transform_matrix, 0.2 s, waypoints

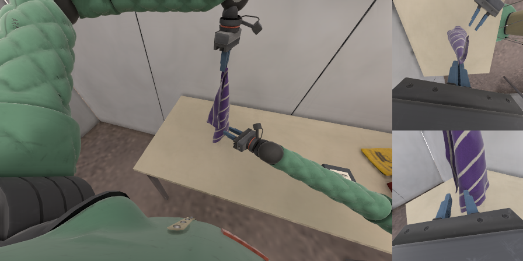R 589 -5 217, 53 81 -25, 84 -55 0, 29. L 677 75 481, 0 0 -100, -96 29 0, 2. Base. Head 17 49. Camera 137 22 711, 62 20 -76, 29 -96 0
right matrix: 0.133 0.837 0.531 0.589 0.212 -0.547 0.810 -0.005 0.968 0.005 -0.250 0.217; gripper: 0.029
left matrix: -0.293 -0.956 -0.002 0.677 -0.956 0.293 0.001 0.075 0.000 0.003 -1.000 0.481; gripper: 0.002
base: 0.000 0.000 0.000
head: 0.299 0.849

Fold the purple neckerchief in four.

right matrix: 0.137 0.842 0.522 0.593 0.223 -0.540 0.812 0.014 0.965 0.005 -0.262 0.211
left matrix: -0.295 -0.955 -0.004 0.678 -0.955 0.295 0.002 0.075 -0.001 0.005 -1.000 0.482; gripper: 0.003
head: 0.297 0.849
